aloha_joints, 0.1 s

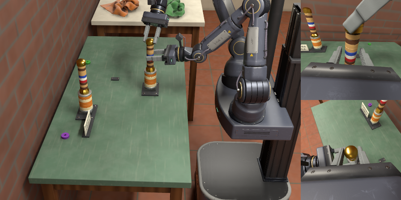R joints 6 25 42 82 -8 58 -40, 499 7 1020, 22 62 -75, 94 -34 0, 38. L joints -87 42 -58 128 29 -40 -2, 499 7 945, 98 -15 -14, -15 -99 0, 50. Torso joints 343. Base. Camera 429 1582 1760, 4 -83 -56, -100 -4 0
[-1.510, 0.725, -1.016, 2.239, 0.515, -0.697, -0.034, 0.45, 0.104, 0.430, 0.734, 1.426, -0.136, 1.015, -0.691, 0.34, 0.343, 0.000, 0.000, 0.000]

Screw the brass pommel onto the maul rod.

[-1.513, 0.723, -1.018, 2.239, 0.516, -0.694, -0.037, 0.09, 0.098, 0.430, 0.731, 1.425, -0.144, 1.017, -0.686, 0.48, 0.342, 0.000, 0.000, 0.000]
